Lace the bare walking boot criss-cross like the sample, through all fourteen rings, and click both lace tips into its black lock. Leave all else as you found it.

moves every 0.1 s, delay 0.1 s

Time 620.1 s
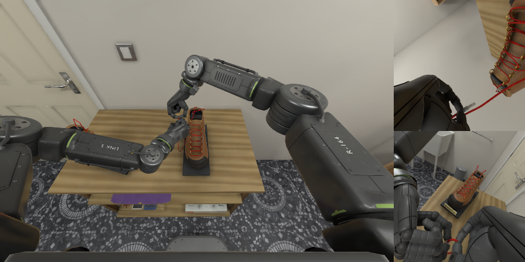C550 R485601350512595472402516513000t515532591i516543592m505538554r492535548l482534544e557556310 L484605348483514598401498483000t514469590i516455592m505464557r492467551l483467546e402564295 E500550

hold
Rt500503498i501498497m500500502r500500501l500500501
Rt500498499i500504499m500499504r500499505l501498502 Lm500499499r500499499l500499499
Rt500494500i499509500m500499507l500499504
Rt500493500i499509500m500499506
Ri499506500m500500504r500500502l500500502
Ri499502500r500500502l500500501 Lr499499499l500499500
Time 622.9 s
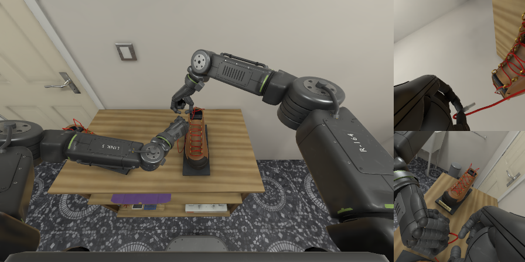C550 R490598352510597477403515521006t515526590i515553592m505536562r492534556l482533550e562552310 L484607351482525595404514478000t514469590i516455592m505463555r491465548l482465544e402566294 E500550

R517505503513516502500 L498503507493496483500
R517506503514517502500 L498504507493495483500
R517507503515517502500 L498504507493495483500
R516508502515518502500 L498504507493495483500
R516508502514518502500 L497504507493496483500
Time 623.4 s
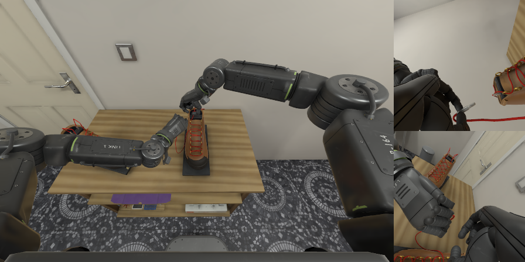C550 R497601355505600496412506547006t515526590i515553592m505536562r492534556l482533550e577549306 L483609355484540590412536468000t514469590i516455592m505463555r491465548l482465544e401570293 E500550

R516507502514517502500 L497504507494496483500e500506498
R516508502514517502500 L497504507494495483500t502496498i500504499r500499500
R516508503515517502500 L497504507493495483500
R516508503515518502500 L497504507493495483500
R515508503515518502500 L497505507493496483500
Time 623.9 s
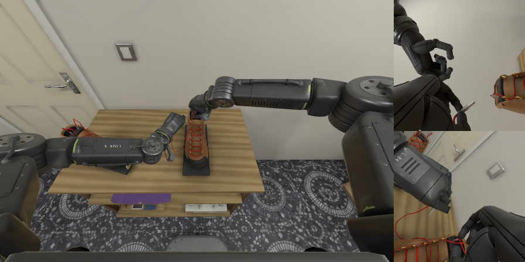C550 R504605357504598518428491569006t515526590i515553592m505536562r492534556l482533550e586548303 L481612358490554584427553457000t516469590i516455592m505463554r491464548l482465544e401573291 E500550

R514508503514517502500 L497506507493496483500
R512509503515516504500 L497508507493496483500
R509511503515514506500 L498509508493495483500
R504514501515511510500 L499512508493495483500e505509500
R501516500515508513500 L500514508493495483500
